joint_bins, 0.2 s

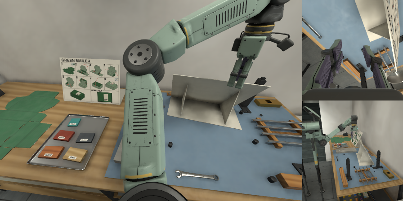R joints -11 120 71 78 58 109 50, 622 -304 336, -6 -8 -99, 78 -62 1, 44. Torso joints 599. Base. Camera 240 3 557, 75 3 -66, 3 -100 0

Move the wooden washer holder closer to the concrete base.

126 127 129 121 129 127 108 93 127 128 128 128
